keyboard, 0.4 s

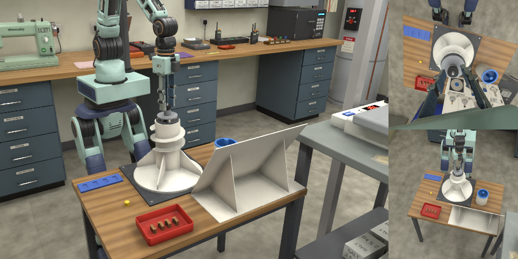R -98 424 1216, 0 100 -1, 50 1 86, 46. Base. Camera 737, 1 40 92, 100 -1 0

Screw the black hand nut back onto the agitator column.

> f1 q38
